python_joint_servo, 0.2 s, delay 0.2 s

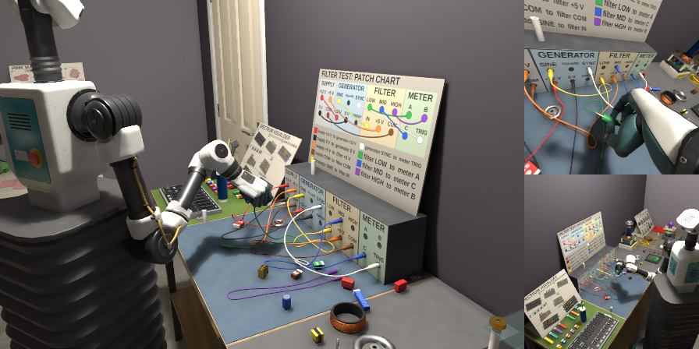R joints -1 8 126 -25 -101 78, 379 -345 150, 32 8 -95, 17 -99 -3, 0, tips 18 36 106, 19 56 108, 7 45 63, -10 43 56, -22 42 51. Torso joints 446. Base. Camera -617 -922 637, 83 47 -32, 48 -88 -3
arm.servo_j([-0.014, 0.136, 2.193, -0.442, -1.758, 1.367])
arm.gripper.move(0.000)
arm.move_thumb(0.018, 0.036, 0.106)
arm.move_index(0.019, 0.056, 0.108)
arm.move_middle(0.007, 0.045, 0.063)
arm.move_ring(-0.010, 0.043, 0.056)
arm.move_little(-0.022, 0.042, 0.051)
torso.move(0.446)
base.move(0.000, 0.000, 0.000)

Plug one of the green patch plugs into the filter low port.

arm.servo_j([0.146, 0.239, 1.898, -0.527, -1.882, 1.756])
arm.move_thumb(0.020, 0.050, 0.099)
arm.move_index(0.022, 0.043, 0.100)
arm.move_middle(0.007, 0.045, 0.062)
arm.move_ring(-0.011, 0.043, 0.056)
arm.move_little(-0.021, 0.041, 0.051)
